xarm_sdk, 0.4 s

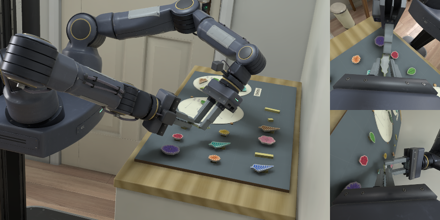R 487 -76 82, 65 63 -42, 30 29 91, 5. L 518 -50 75, -46 -45 -77, -70 72 0, 28. Base. Camera 724 -1320 653, -22 89 -39, 96 27 8
right.set_servo_cartesian([487.3, -76.4, 82.4, 114.9, 0.0, 134.1])
right.set_gripper_position(42)
left.set_servo_cartesian([518.0, -50.5, 75.4, -179.9, -39.8, -136.0])
left.set_gripper_position(213)
base.move(0.0, 0.0, 0.0)

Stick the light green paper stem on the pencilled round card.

right.set_servo_cartesian([487.6, -76.6, 82.1, 114.9, 0.1, 134.1])
right.set_gripper_position(51)
left.set_servo_cartesian([518.1, -50.5, 75.6, -179.9, -39.8, -136.0])
left.set_gripper_position(390)
